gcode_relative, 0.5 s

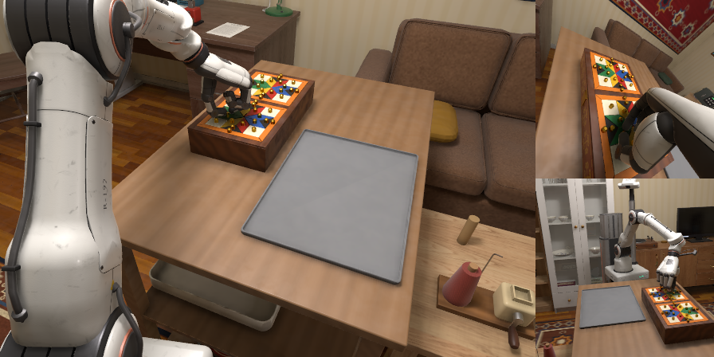R 766 -15 84, 0 -1 -100, 59 -81 1, 0, tips 24 51 155, 26 79 157, 9 62 100, -14 57 89, -30 56 80. Base. Camera -87 -218 578, 77 8 -63, 13 -99 3

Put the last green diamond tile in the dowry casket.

G91 G1 X0.0 Y0.0 Z0.0 A0.0 B0.0 C0.0 S5.2
M100 (thumb) 0.0 -2.5 0.1
M100 (index) -0.9 5.3 0.0
M100 (middle) -0.1 0.0 4.7
M100 (ring) 0.2 -0.3 4.2
M100 (little) 0.1 0.0 3.6
